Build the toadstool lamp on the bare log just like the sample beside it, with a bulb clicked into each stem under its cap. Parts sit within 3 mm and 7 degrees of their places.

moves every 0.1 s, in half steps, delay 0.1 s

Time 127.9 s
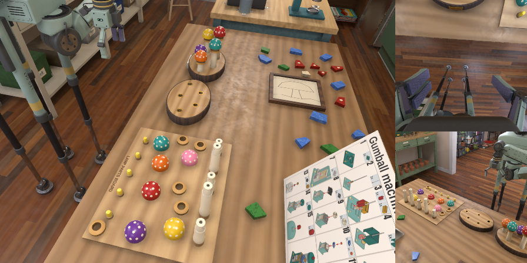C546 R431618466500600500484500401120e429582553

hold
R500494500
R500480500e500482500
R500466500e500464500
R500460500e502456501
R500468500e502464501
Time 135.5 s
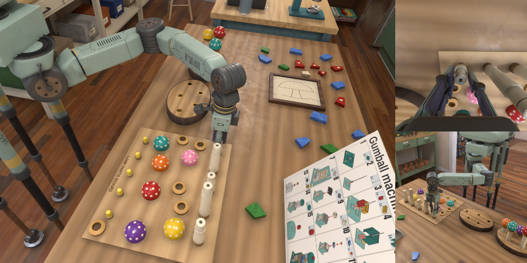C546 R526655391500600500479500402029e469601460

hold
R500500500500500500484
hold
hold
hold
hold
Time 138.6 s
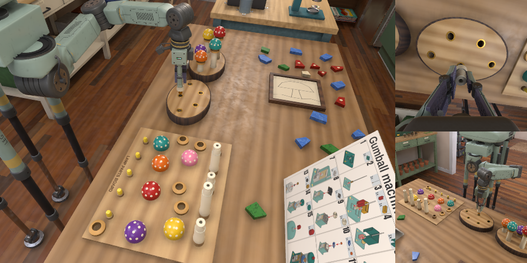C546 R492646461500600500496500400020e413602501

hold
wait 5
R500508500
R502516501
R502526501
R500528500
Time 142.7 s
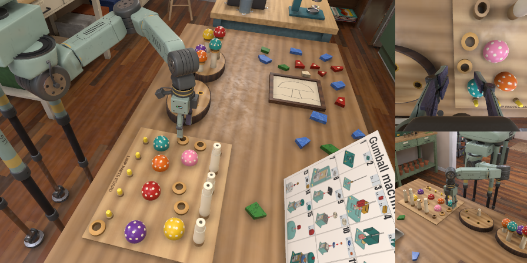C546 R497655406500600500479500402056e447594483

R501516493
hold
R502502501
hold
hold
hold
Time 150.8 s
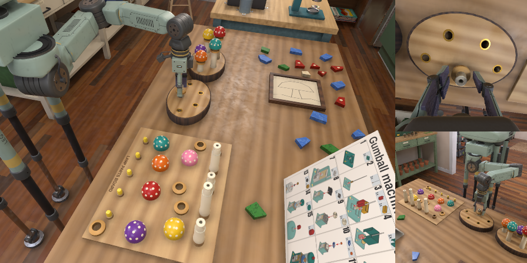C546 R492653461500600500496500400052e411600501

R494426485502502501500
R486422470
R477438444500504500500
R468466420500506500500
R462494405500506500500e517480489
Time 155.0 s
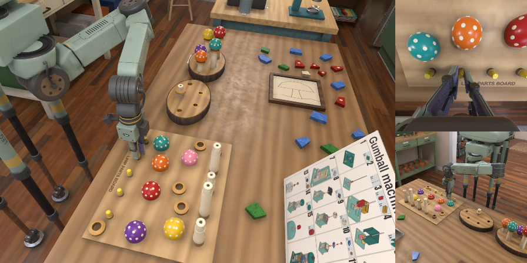C546 R461662385500600500479500402012e455589474

R500498500
R500488500
R502476504
R511464527500498500500
R521458552
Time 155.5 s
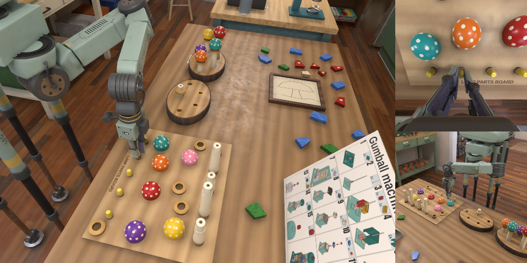C546 R461660385500600500479500402012e454588475

R532460580500496500500
R539466593500494500500
R543470601502492501500
R543472604503492500500
R541474603503492500500
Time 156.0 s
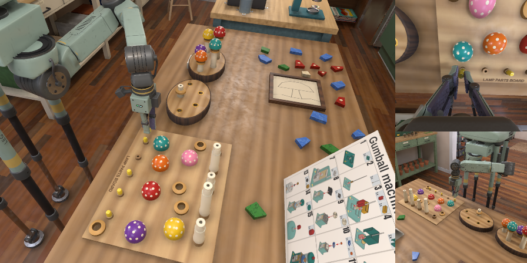C546 R469650405500600499483499401012e435590489

R543472604503492500500e432504531
R543472604501494498500
R543472601501494498500
R543474604503492500500
R543474601502492501500
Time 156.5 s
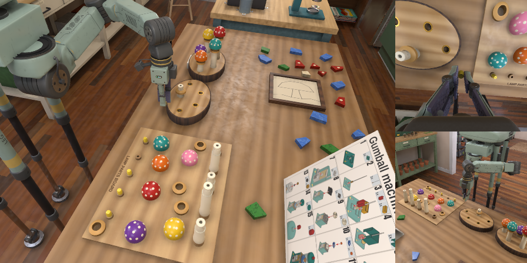C546 R481642434500600499490499401012e417593498

R543476604500492500500
R540482599501494498500
R534494581503496500500
R528506560503496500500
R517514533
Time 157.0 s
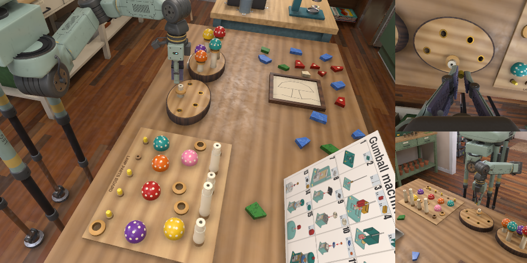C546 R490638457500600499495499400012e413595500

R505516512501500498500e497500500
R500510500
hold
hold
hold
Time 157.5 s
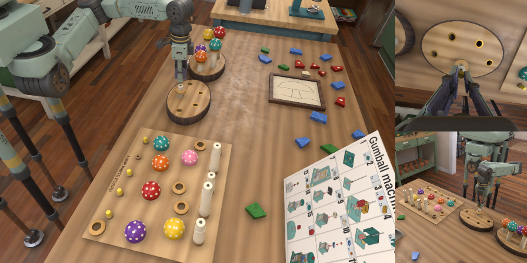C546 R492640461500600500496500400012e412596500

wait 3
R500508500
R498516499
R498520499
R500520500
R500522500
R500524500
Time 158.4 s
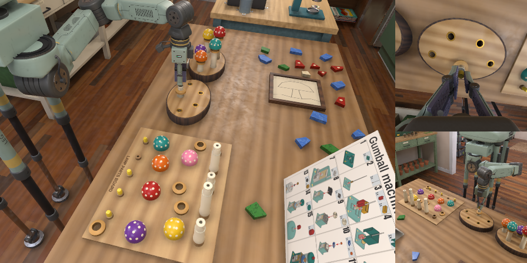C546 R492644461500600500496500400012e412597500

R500528500
R500540500
R500542500
R497532500
R497512500
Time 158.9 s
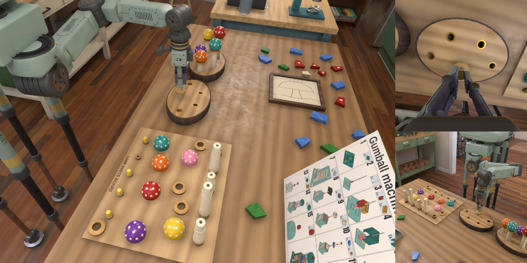C546 R492646461502600500496500400011e412599501

R497494500
R497492500
R500492500
R500496500
hold
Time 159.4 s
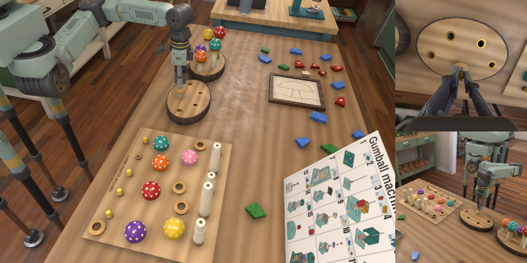C546 R492646461500600500496500400011e412598500

hold
hold
R500500500500500500510
hold
hold
hold
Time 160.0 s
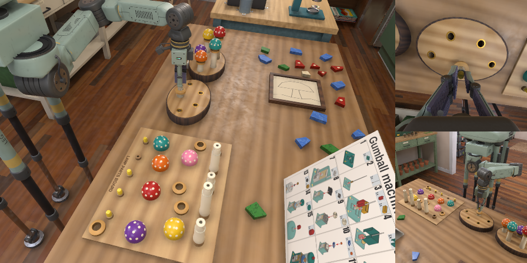C546 R492645461500600500496500400018e412598500

hold
hold
R500486500500500500540
R500474494500500500540
R496462473500500500540
R491462448500502500540
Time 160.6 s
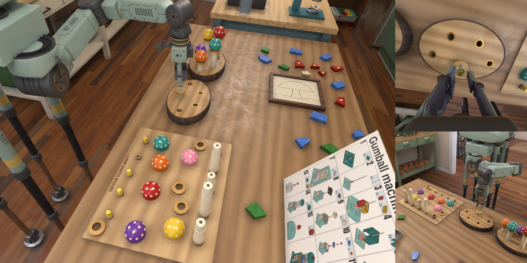C546 R492642460500600500496500400029e412597500

R487476419500504500537
R483492399
R482504388499504502500
R482508385499504502500
R483510389500504500500e557478472
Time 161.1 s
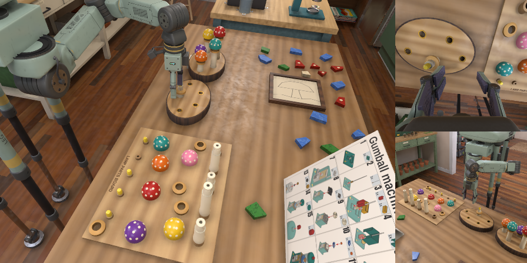C546 R488638437500600500493500400070e420592497

R482512388500504500500e562478466
R481512390499504502500e563478462
R482512391497504500500
R482512385497504500500
R482512388498504499500
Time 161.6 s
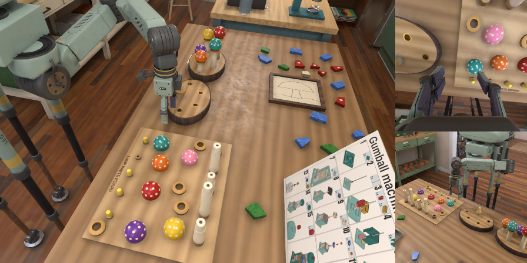C546 R483641408500600500489500401070e437586487

R482512388500504500500
R482510388500504500500e587514427
R483510386497504500500e587522422
R483512386497506500500
R483512389
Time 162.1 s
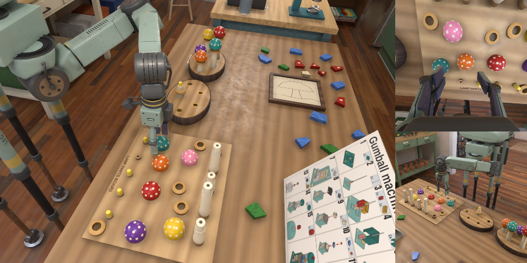C546 R479644379500600500486500401070e458586469

R481512390498504499500
R482512388498504499500
R483510389498504499500
R482510388499504502500e547528391
R482512391499504502500e541536393
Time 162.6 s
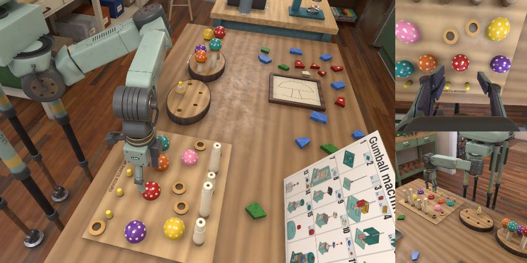C546 R474647350500600501482501402070e473584442

R482516391498504499500e529524391
R484518395498504499500
R486522415498504499500
R492526441
R496522471
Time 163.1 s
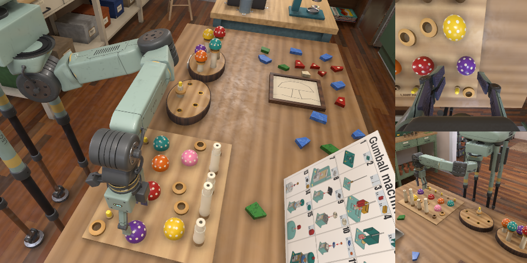C546 R469652324500600501479501402070e480590415

R501516490
hold
hold
hold
hold
hold
